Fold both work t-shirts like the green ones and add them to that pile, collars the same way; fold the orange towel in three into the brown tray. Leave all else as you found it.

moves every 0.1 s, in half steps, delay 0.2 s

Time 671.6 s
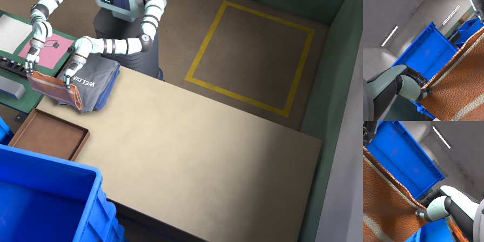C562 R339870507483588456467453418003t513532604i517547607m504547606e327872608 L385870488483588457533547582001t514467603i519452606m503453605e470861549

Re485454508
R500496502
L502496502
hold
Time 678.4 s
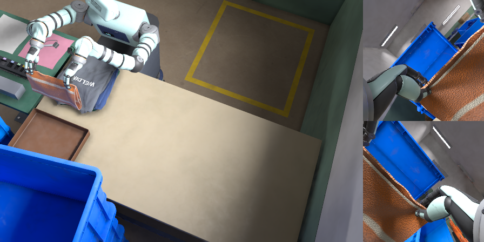C562 R339869507483588456467453418003t513532604i517547607m504547606e322889593 L385870488483588457533547582001t514467603i519452606m503453605e458887537

hold
hold
hold
hold
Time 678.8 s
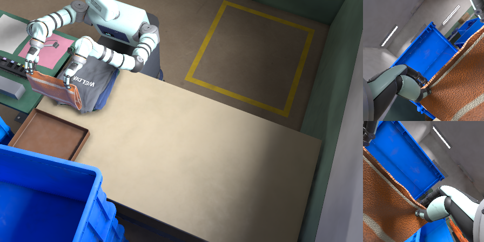C562 R339869507483588456467453418003t513532604i517547607m504547606e322889593 L385870488483588457533547582001t514467603i519452606m503453605e458887537

hold
hold
hold
hold
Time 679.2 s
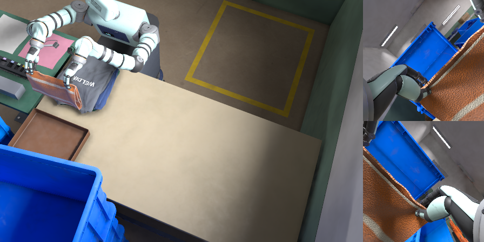C562 R339870507483588456467453418003t513532604i517547607m504547606e322889593 L385870488483588457533547582001t514467603i519452606m503453605e458887537

hold
R498502500 L500502500
R495506495498500502500 L497506494498500500500
R493510489 L493510489498500502500
R492512487496500501500i498475488 L492512487496500501500
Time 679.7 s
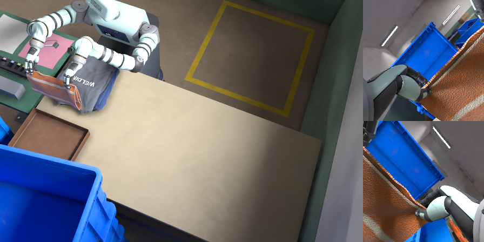C562 R338870506483588456467453418003t513532604i517547607m504547606e322890593 L385871487483588456533547582001t514467603i519452606m503453605e458888537

R490516485496500501500 L490516485496500501500
R486520482496500501500 L488520482496500501500
R485524478494500501500 L487524478496500501500
R483526476494500503500 L483526476496500503500
